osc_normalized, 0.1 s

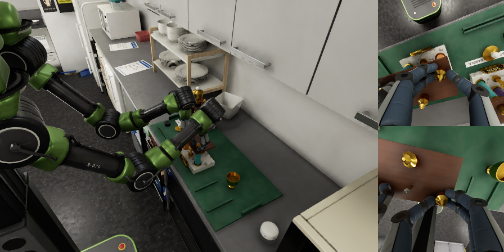R 617 -60 1160, 0 0 -100, 29 -96 0, 18, tips 0 -19 145, 12 16 147, -12 16 147. L 619 64 1159, 0 0 -100, 42 91 0, 17, tips 0 18 146, 12 -16 147, -12 -17 147. Base. Camera 241 -701 1856, 36 70 -62, 89 -46 -1

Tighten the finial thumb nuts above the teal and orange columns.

[0.001, -0.001, 0.002, 0.000, 0.000, -0.028, 0.76, 0.000, 0.000, 0.000, 0.000, 0.000, 0.000, 0.000, 0.000, 0.000, 0.000, 0.000, 0.000, 0.000, 0.001, -0.028, 0.96, 0.000, -0.004, -0.006, 0.000, 0.000, 0.000, 0.000, 0.000, -0.006, 0.000, 0.000, 0.000]
